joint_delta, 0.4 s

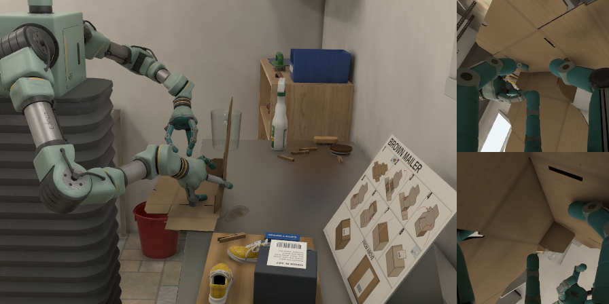R joints 25 38 -54 111 41 -39 -73, 506 -59 936, 59 64 -49, -77 63 -10, 90, tips 0 -53 147, 45 26 147, -46 27 147. L joints 52 62 -76 117 105 -49 -55, 405 155 973, 11 -69 -71, 35 70 -62, 45, tips 0 30 146, 26 -15 147, -26 -15 147. Torso joints 498. Base. Camera 533 -1518 1487, 1 95 -30, 100 0 2

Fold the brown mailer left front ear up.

R494496499495487496496516t500501500i526507497m500500500 L387527490435568578427501t500501500i501500499m500500500 B500500500
